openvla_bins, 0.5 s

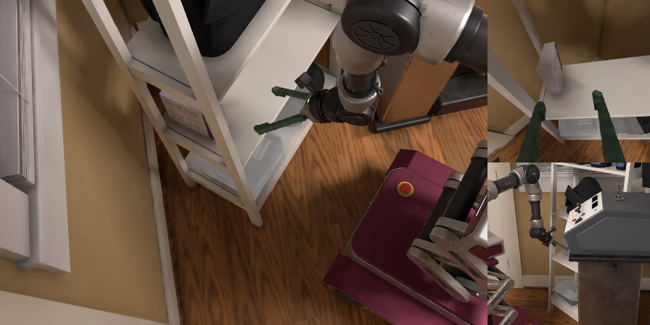R 60 -127 1124, -65 -3 76, 40 -86 31, 96. Camera 1129, -7 -37 -93

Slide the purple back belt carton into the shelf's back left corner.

done
